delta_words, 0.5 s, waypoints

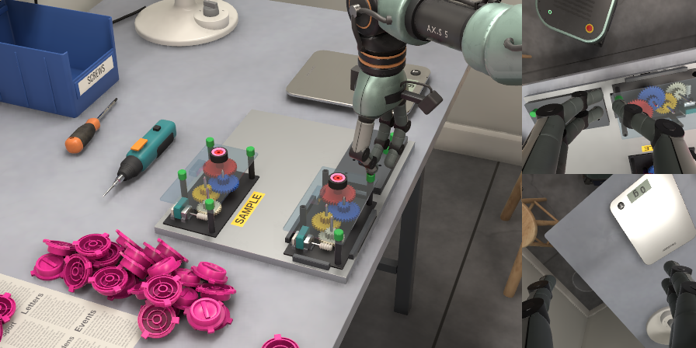R 215 518 1382, 0 100 0, -83 0 -55, 126, tips 0 -75 146, 12 74 147, -12 74 147. L 134 652 920, 1 100 2, -63 2 -78, 10, tips 0 13 144, 12 -15 147, -12 -14 147. Base. Camera 735, -2 59 81, 100 4 0

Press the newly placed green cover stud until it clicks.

R left 1 down 1 away 1 L right 3 up 9 away 6 tipaway 0 open 13t500510504i500498500m500497500 B500500500
